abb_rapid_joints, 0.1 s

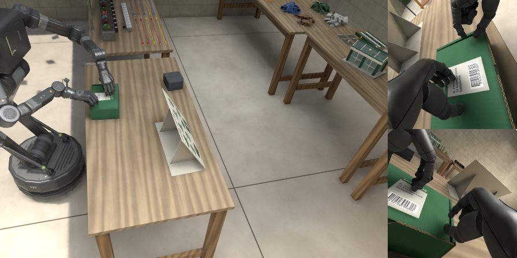R joints 37 40 -70 112 -14 -59 78, 491 -100 106, 46 11 -88, 87 12 47, 5, tips 15 32 124, 16 61 126, 7 43 74, -10 40 66, -22 39 60. L joints 57 27 -68 84 64 -56 -7, 516 40 98, -1 3 -100, -55 83 3, 51, tips 15 -14 125, 21 -80 125, 4 -80 125, -12 -80 122, -27 -82 109. Torso joints 374. Base. Camera 1044 -1487 1324, 2 72 -70, 99 5 9
T_ROB_R: MoveAbsJ [37.0,39.8,-70.2,112.4,-13.9,-58.6,77.8], vmax, fine, tool0;
T_ROB_R: g_MoveTo 5.1;
T_ROB_R: Set_thumb [15.2,31.9,124.1];
T_ROB_R: Set_index [15.9,60.9,125.8];
T_ROB_R: Set_middle [6.6,43.1,73.7];
T_ROB_R: Set_ring [-10.0,39.9,66.1];
T_ROB_R: Set_little [-21.5,38.9,59.8];
T_ROB_L: MoveAbsJ [57.0,26.7,-68.0,83.6,64.1,-56.3,-7.3], vmax, fine, tool0;
T_ROB_L: g_MoveTo 51.0;
T_ROB_L: Set_thumb [14.8,-14.2,124.6];
T_ROB_L: Set_index [21.2,-80.0,125.2];
T_ROB_L: Set_middle [3.7,-80.4,125.1];
T_ROB_L: Set_ring [-12.1,-79.7,122.0];
T_ROB_L: Set_little [-27.4,-81.7,109.5];
Set_torso [374.3];
Set_base [0.0,0.0,0.0];

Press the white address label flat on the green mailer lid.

T_ROB_R: MoveAbsJ [36.1,39.8,-70.1,111.1,-15.2,-57.1,78.5], vmax, fine, tool0;
T_ROB_R: g_MoveTo 5.0;
T_ROB_R: Set_thumb [15.2,31.7,124.1];
T_ROB_R: Set_index [15.9,60.8,125.8];
T_ROB_R: Set_middle [6.6,43.6,72.9];
T_ROB_R: Set_ring [-10.2,40.1,65.3];
T_ROB_R: Set_little [-21.1,39.2,59.1];
T_ROB_L: MoveAbsJ [54.5,28.7,-69.0,92.3,59.0,-57.8,0.3], vmax, fine, tool0;
T_ROB_L: g_MoveTo 53.1;
T_ROB_L: Set_thumb [15.0,-13.9,124.6];
T_ROB_L: Set_index [21.3,-79.8,125.2];
T_ROB_L: Set_middle [4.0,-83.7,126.7];
T_ROB_L: Set_ring [-12.1,-79.8,122.1];
T_ROB_L: Set_little [-27.4,-81.8,109.5];
